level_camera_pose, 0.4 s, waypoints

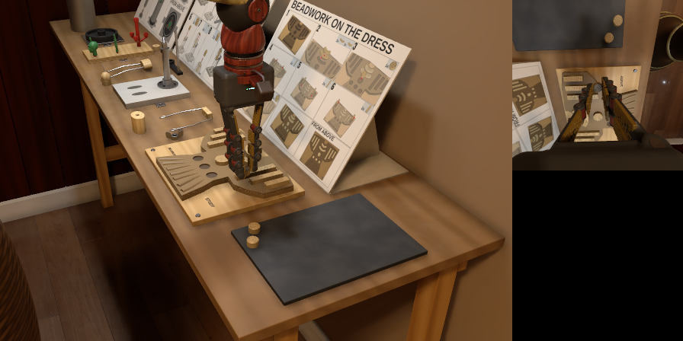R -20 494 848, 0 100 -1, -89 0 -45, 18. Camera 579, 0 52 86, 100 0 0
R495624462500600499411500455018

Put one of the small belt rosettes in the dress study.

R481625474499600500411499455000
